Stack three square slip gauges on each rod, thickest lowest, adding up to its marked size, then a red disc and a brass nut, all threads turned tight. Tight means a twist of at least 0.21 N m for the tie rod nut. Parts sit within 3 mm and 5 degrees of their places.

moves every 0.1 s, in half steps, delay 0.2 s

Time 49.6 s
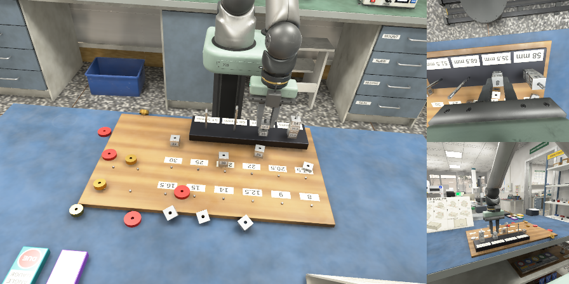C541 R539628417499600501600502492023e532504478

R500500500
hold
hold
hold
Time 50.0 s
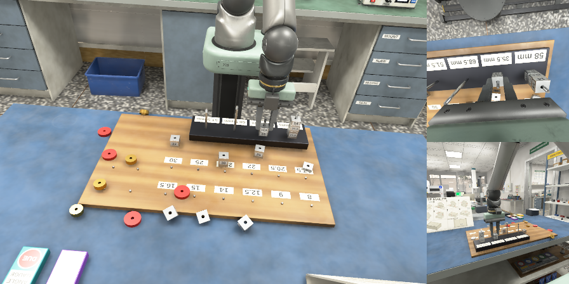C541 R538630417500600500600500492023e531504478

R500500500500500500515
hold
hold
hold
hold
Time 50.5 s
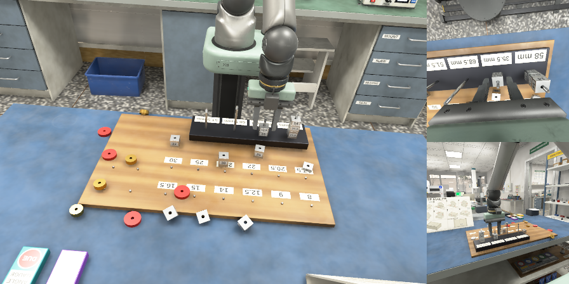C541 R538630417500600500600500492038e531504477

hold
R500488500
R498478496
R486476478499498498500
R472478456500494496500
R457486436499492494500
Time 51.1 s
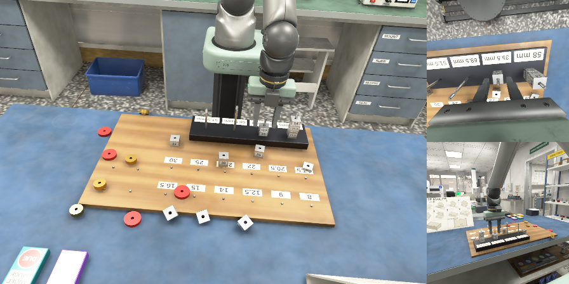C541 R538627416500600499600500493038e531503479

R447492423499490492500
R443498416499488492500
R443502414496486491500
R443502414496486491500
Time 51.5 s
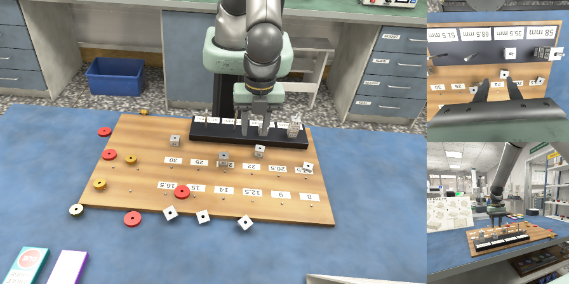C541 R528624402505600499600495500038e524507473

R443502414496486491500
R443502414496486491500
R443502414495486489500
R443502414495486489500
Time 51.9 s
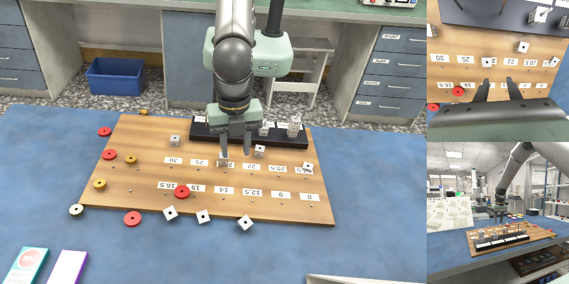C541 R515625382512599498599488511038e513519463

R446504412496488491500
R452508421495490493500
R458514429495492493500
R468520442496494495500
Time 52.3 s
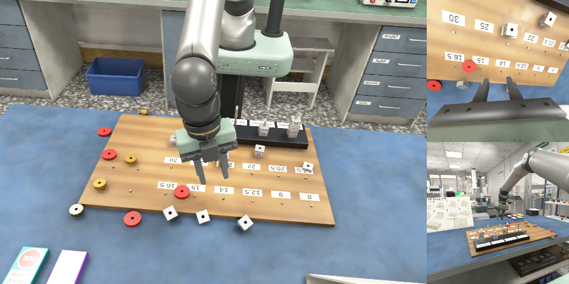C541 R503626363520598497596481521038e504538452

R480534454497494497500
R493536470497496497500
R500530485
R504516494
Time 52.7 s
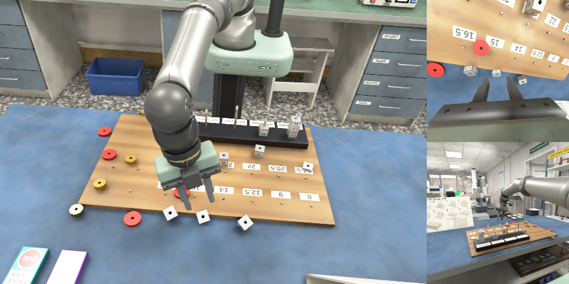C541 R497631352524597497594478526038e501564443

R504506498
hold
hold
hold
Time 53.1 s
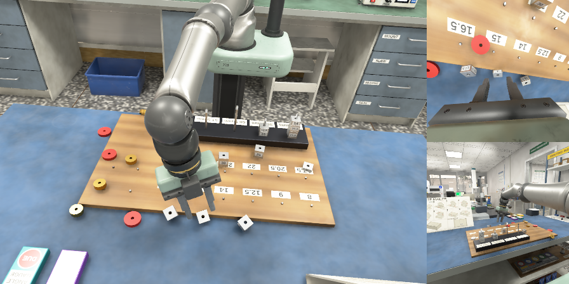C541 R498635351524597496594478526038e502572442

R503508501
R505516502
R507524501501502502500
R507526501
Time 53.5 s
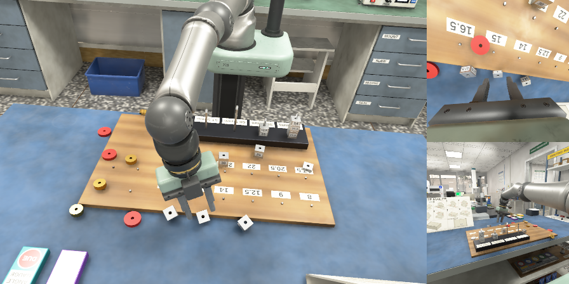C541 R498636351524597496594478526038e502571442

R504522500
R502514499
R502508499
hold
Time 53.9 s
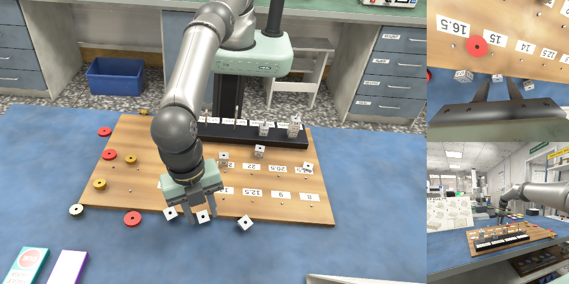C541 R499641352523597496594478526038e502571442

hold
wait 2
R500500500500500500462
hold
hold
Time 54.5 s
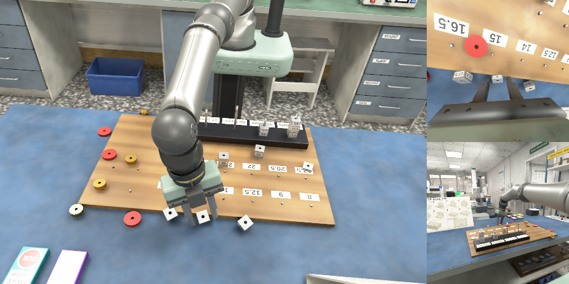C541 R499641351523597496594478526038e502572442

hold
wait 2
R503486501497500493500
R504472500492500486500
R505472507483502481500
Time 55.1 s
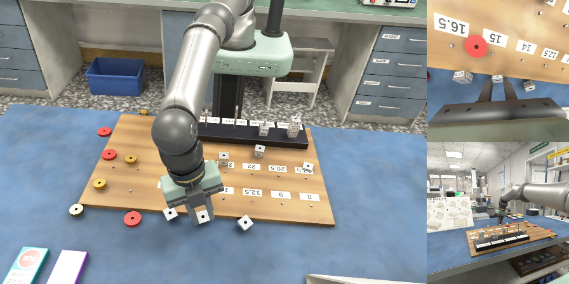C541 R499641351523597496594478526023e502572442

R510484513476502475500
R511486519474502474500
R512486519474504474500
R512486519473504477500
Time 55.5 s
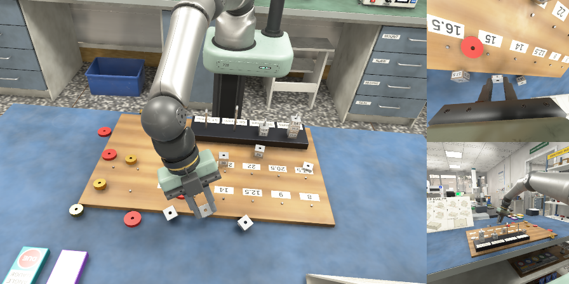C541 R501637353537592484591469528023e494556447

R506494524469508498500
R503502531465514524500
R503508536467516539500
R497518528477514543500
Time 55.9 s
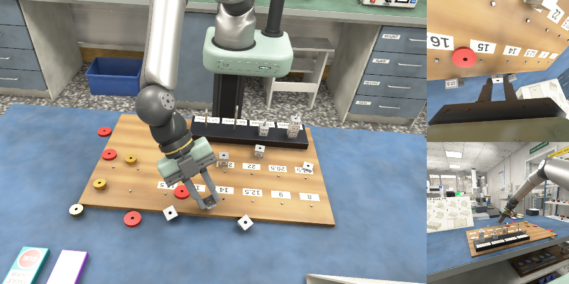C541 R503635357546581463588465532023e482543457

R496522515487512536500
R496520506495506519500
R496516502499502507500
hold
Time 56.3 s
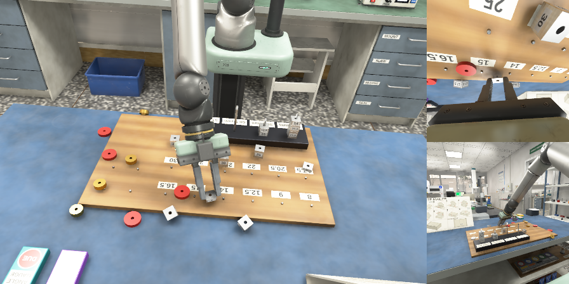C541 R503637363518581445596497526023e489529462

hold
hold
R500502500502500499514
hold
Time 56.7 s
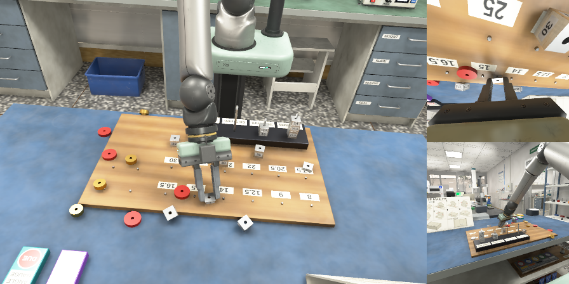C541 R502639363514582444597500525023e491529461

R500500500500500500500
hold
hold
hold
R499490507503506497500
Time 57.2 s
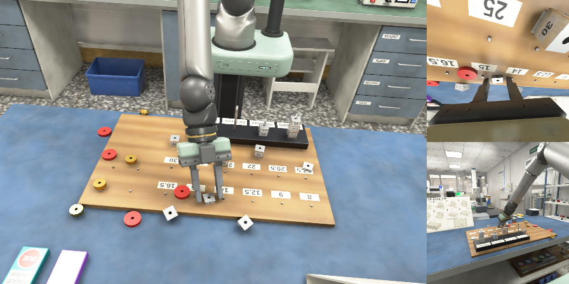C541 R502640363515582445597500525037e491529461

R497478514509516492500
R497474514522538481500
R497474508534560474500
R501474502539570474500
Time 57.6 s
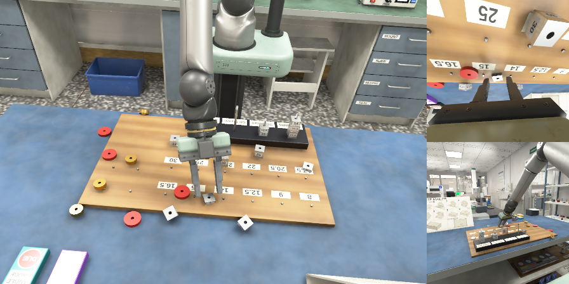C541 R502637365514584448599494516037e494526462

R502474499540574476500
R500480496538578481500
R499482494537578486500
R503490492535576489500
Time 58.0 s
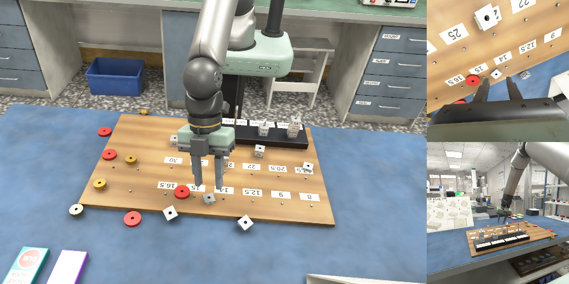C541 R502631366508594468589478459037e514524458

R503500492531574495500
R503516497528574499500
R500526500527568501500
R498530501516542502500
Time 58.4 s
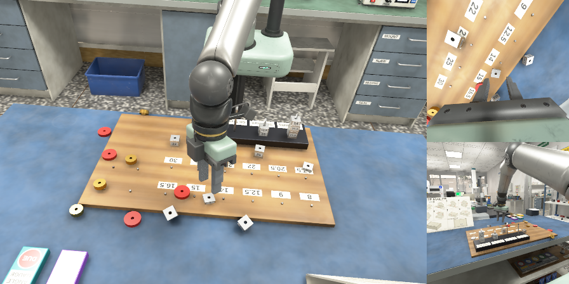C541 R502630364502599490550490414037e526535451

R501526502504516500500
R499512503
R500504500500500500500
hold
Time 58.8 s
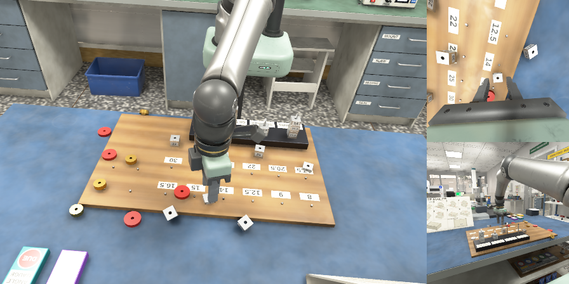C541 R502635365500600500525500403037e528545446

R500500500
hold
hold
R500512500
R502524499
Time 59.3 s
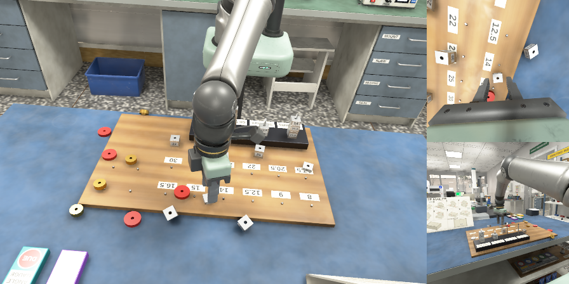C541 R502635365500600500525500403037e528545446

R502528499
R500522500
hold
R500502500
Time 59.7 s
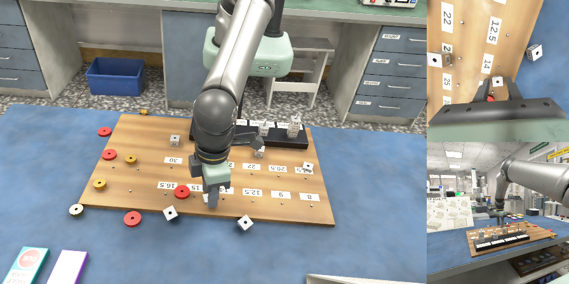C541 R502640364500600500525500403037e528548445

hold
hold
R500500500500498500463
hold
R500500500500500500500
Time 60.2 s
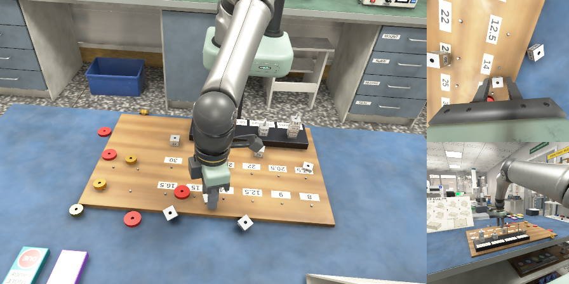C541 R502641364500600500525500403037e528548445

hold
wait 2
R500488500
R504474505500496500500
R518462525500484500500
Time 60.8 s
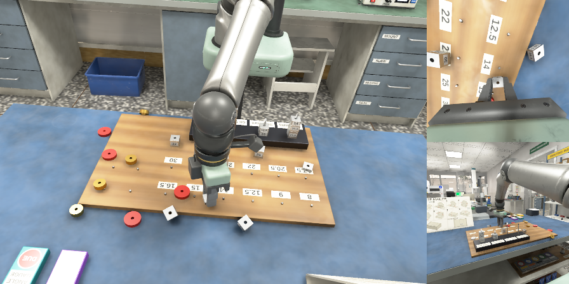C541 R502641364500600500526500403023e528548445

R534460548501472502500
R545460568503460501500
R552464578503450501500
R552468578503446501500
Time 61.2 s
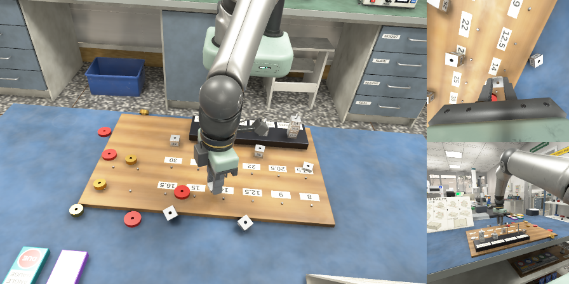C541 R506634370500600499537500407023e531538449

R550470574503446501500
R546474571503448501500
R548474571504448500500
R548474571504446500500
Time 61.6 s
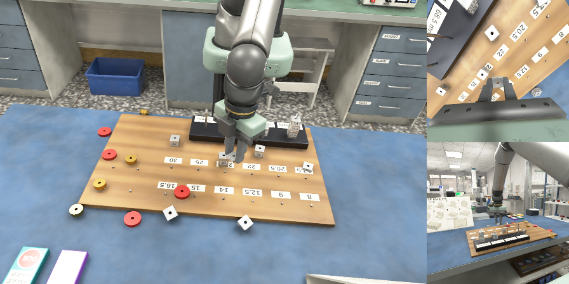C541 R517626387499600500570501429023e536520461

R549474572502446499500
R551474576502450499500
R551478576504454500500
R543490564504464500500
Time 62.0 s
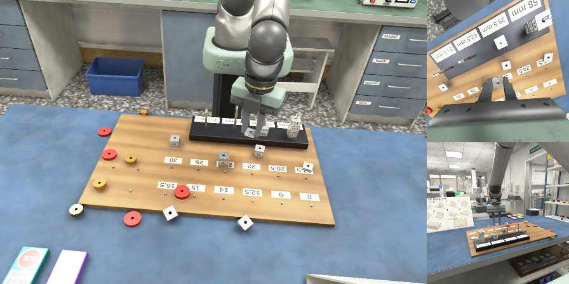C541 R528621403498600501593502463023e538508474

R532500549502476499500
R518510527500488500500
R507516510500496500500
R503512501502498499500
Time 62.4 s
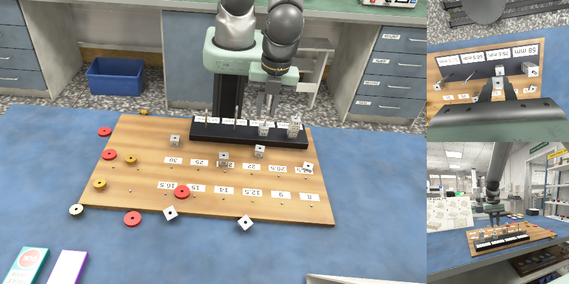C541 R538618417498600502599503490023e539501484

hold
hold
R499510498
R499518498
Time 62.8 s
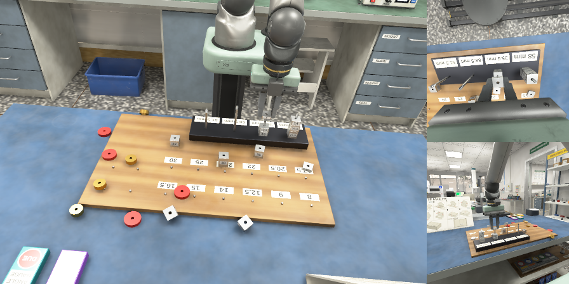C541 R539620418498600503600502493023e539501484

R501518497
R502514499
R501516497
R499518498
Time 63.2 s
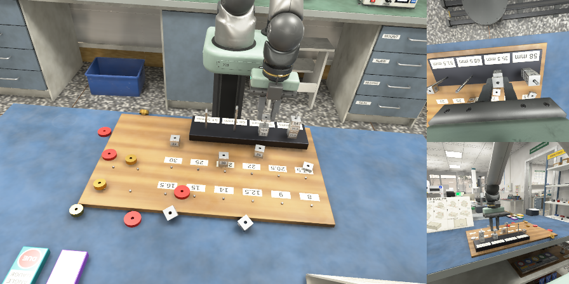C541 R539623418498600503600502493023e539502482

R499518498495500498500
R497514499494500496500
R497508499496500495500
R500502500
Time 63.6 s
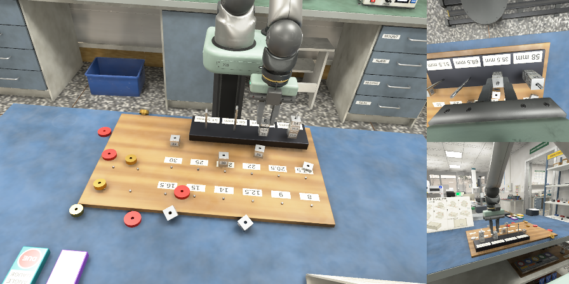C541 R539627418498600502600502493023e539503480

hold
hold
R500500500500500500515
hold
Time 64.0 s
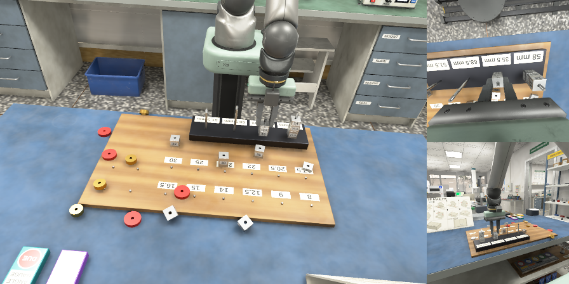C541 R539628418500600500600500493023e538503480

hold
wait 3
R499484498
R496468495
R476460480e496492511
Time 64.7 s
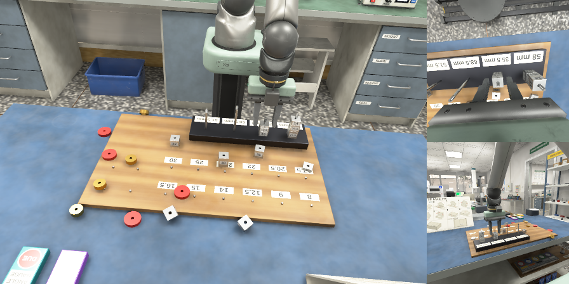C541 R539628418500600500600500493038e538503480

R454462459500498500500
R435476441500496500500
R423494433500496500500
R420510428500496500500
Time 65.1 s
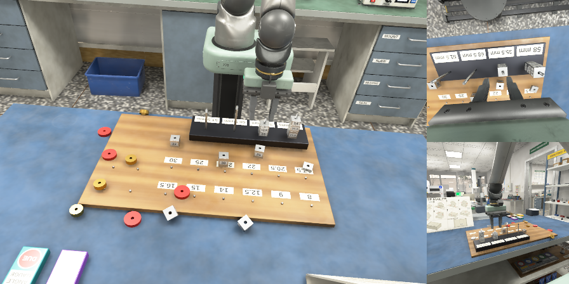C541 R533620413500600500600500493038e537502482

R424518431500496500500
R440534448
R461544467498498501500
R481540482
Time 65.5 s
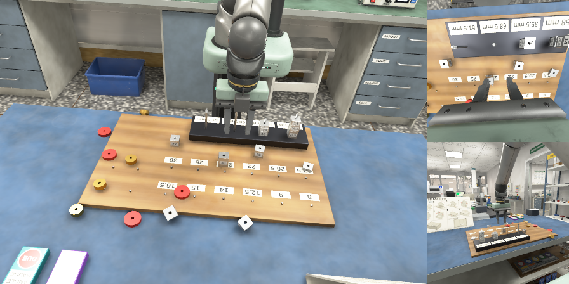C541 R516621398501600500600499496038e529510471

R495528493
R500514500
hold
hold
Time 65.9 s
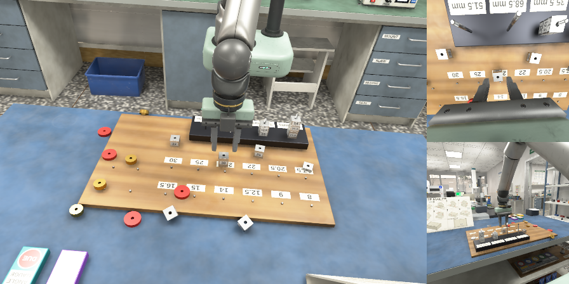C541 R511629393500600500600500497038e526516464

hold
R500508500
R500518500
R500528500500498500500
R500530500
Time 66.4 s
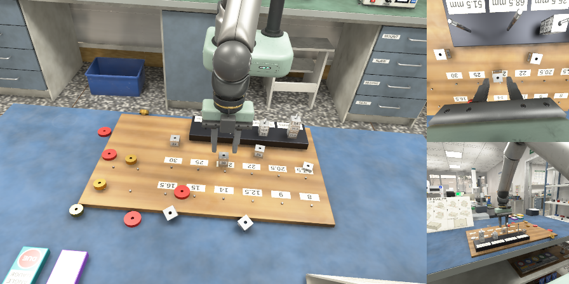C541 R511630393500600500600500497038e526516464

R500524500
R501514502
R500506500
R500502500
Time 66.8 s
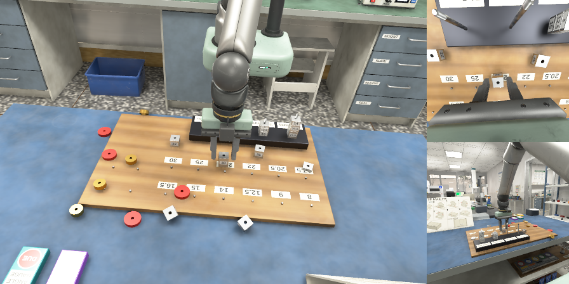C541 R511636394500600500600500498038e526519461

hold
hold
R500500500500500500462
hold
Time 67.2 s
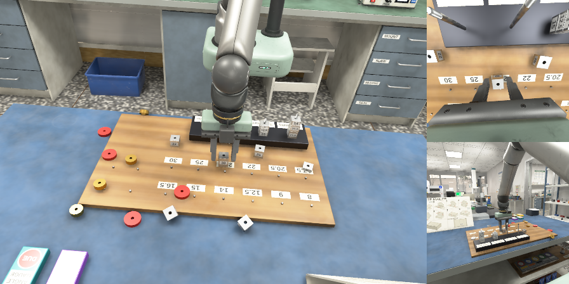C541 R511637394500600500600500498038e526519461

hold
hold
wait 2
R500486500
R502468504
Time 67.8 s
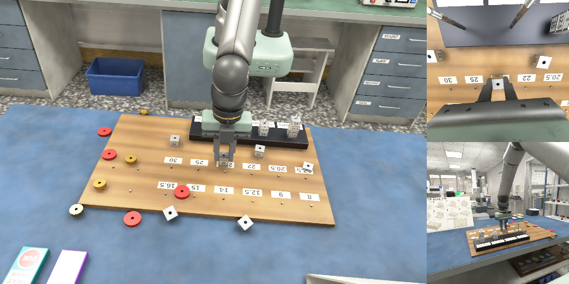C541 R511637394500600500600500498024e526519461

R507446516501502502500
R511428535
R515418548503504501500
R517414554503504501500
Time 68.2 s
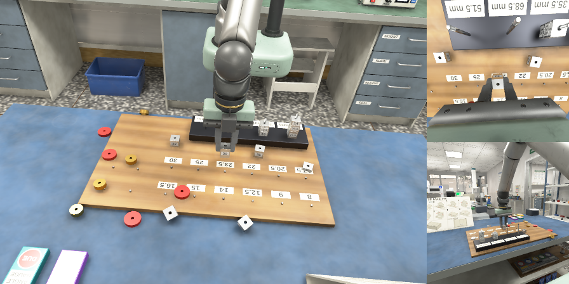C541 R512629396500600500600500497024e527515465

R519414557503504501500
R518416560503504503500
R516426556503504503500
R517438549
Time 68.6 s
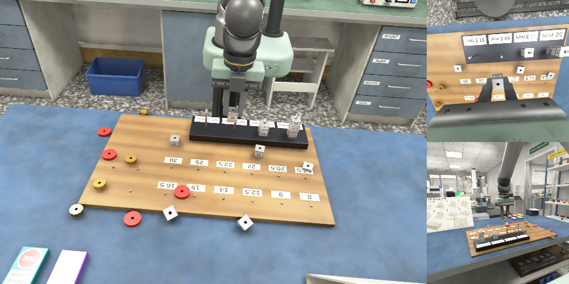C541 R516610408499600501600501494024e529502480

R512456538502502499500
R509476526
R506498515
R502510505
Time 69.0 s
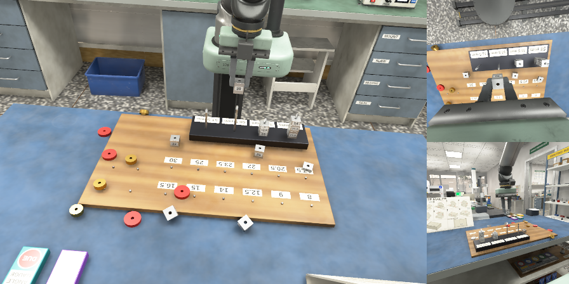C541 R519598418498600502600502492024e530494494

R500510500
R500504500
hold
hold
